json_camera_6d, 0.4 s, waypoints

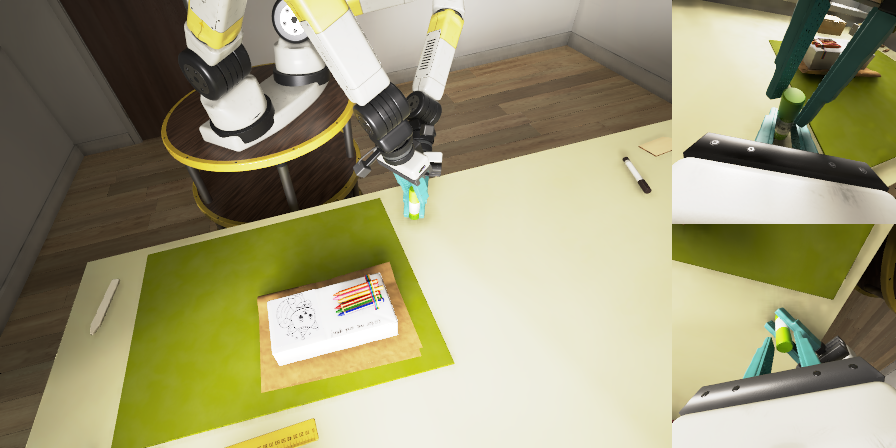R 179 -73 850, 39 46 80, -62 -50 60, 36. L 184 -28 883, -11 98 -19, -97 -6 24, 24. Camera 663, -13 -69 -72
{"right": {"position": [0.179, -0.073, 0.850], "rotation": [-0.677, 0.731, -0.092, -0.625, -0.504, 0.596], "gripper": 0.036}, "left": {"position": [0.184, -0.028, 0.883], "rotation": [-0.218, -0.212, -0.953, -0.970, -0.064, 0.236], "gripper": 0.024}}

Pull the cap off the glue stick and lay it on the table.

{"right": {"position": [0.179, -0.073, 0.850], "rotation": [-0.677, 0.730, -0.092, -0.625, -0.504, 0.596], "gripper": 0.032}, "left": {"position": [0.184, -0.028, 0.883], "rotation": [-0.218, -0.212, -0.953, -0.970, -0.063, 0.236], "gripper": 0.000}}
